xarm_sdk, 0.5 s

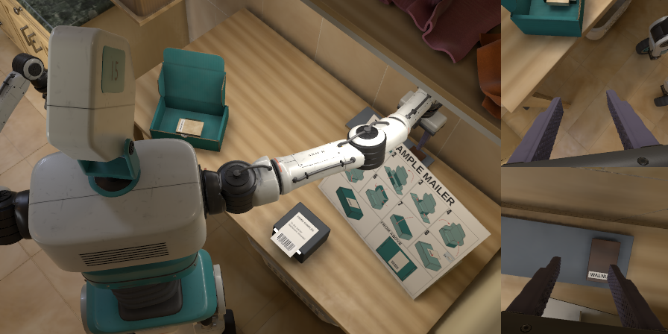R 305 -803 100, 6 -8 -99, -83 -56 -1, 67. L 495 128 122, -5 -42 -91, -99 12 0, 62. Base. Camera -463 -167 1430, 48 -10 -87, -16 -99 2
right.set_servo_cartesian([304.7, -803.3, 100.3, -179.6, -5.8, -56.3])
right.set_gripper_position(442)
left.set_servo_cartesian([494.8, 128.1, 122.1, -179.8, -25.1, -97.2])
left.set_gripper_position(411)
base.move(0.0, 0.0, 0.0)

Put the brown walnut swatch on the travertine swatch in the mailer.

right.set_servo_cartesian([274.7, -821.1, 68.9, -179.8, -6.0, -56.4])
left.set_servo_cartesian([494.7, 128.3, 122.0, -179.8, -25.0, -97.1])
